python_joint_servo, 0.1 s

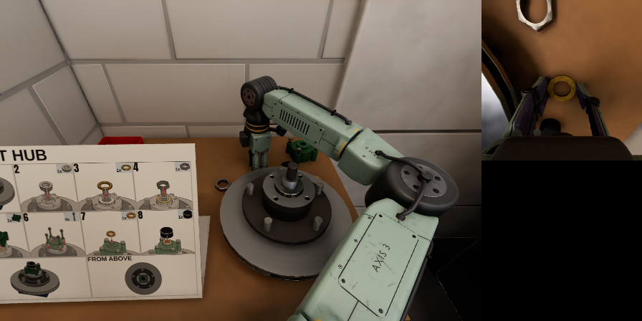R joints 48 97 -83 93 98 -97 -63, 764 -6 18, 0 0 -100, 94 33 0, 50. Torso joints 600. Base. Camera 241 6 489, 76 5 -65, 7 -100 0
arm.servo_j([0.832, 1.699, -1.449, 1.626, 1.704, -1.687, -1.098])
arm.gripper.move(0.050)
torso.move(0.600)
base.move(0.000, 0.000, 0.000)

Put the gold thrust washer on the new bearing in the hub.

arm.servo_j([0.830, 1.708, -1.438, 1.620, 1.714, -1.698, -1.099])
arm.gripper.move(0.037)
